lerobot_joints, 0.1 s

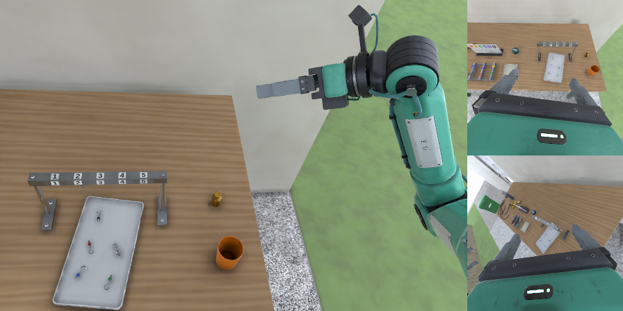R joints -4 47 41 139 -113 86 39, 455 -437 492, 82 17 -55, -10 -89 -44, 110. L joints 46 34 -34 125 -121 80 1, 566 87 458, 49 -60 -63, -83 -54 -14, 110. Torso joints 837. Camera 327 65 902, 21 -61 -77, -85 -50 16
{"right_j1.pos": -4.0, "right_j2.pos": 47.2, "right_j3.pos": 41.0, "right_j4.pos": 138.7, "right_j5.pos": -112.7, "right_j6.pos": 86.2, "right_j7.pos": 39.3, "right_grip.pos": 100, "left_j1.pos": 46.3, "left_j2.pos": 34.3, "left_j3.pos": -33.9, "left_j4.pos": 124.6, "left_j5.pos": -120.8, "left_j6.pos": 80.1, "left_j7.pos": 1.4, "left_grip.pos": 100, "t1.pos": 836.6}

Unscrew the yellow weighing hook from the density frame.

{"right_j1.pos": -3.9, "right_j2.pos": 46.5, "right_j3.pos": 39.0, "right_j4.pos": 137.8, "right_j5.pos": -113.9, "right_j6.pos": 84.1, "right_j7.pos": 37.4, "right_grip.pos": 64, "left_j1.pos": 46.4, "left_j2.pos": 34.2, "left_j3.pos": -33.9, "left_j4.pos": 124.5, "left_j5.pos": -120.8, "left_j6.pos": 80.1, "left_j7.pos": 1.4, "left_grip.pos": 100, "t1.pos": 836.5}
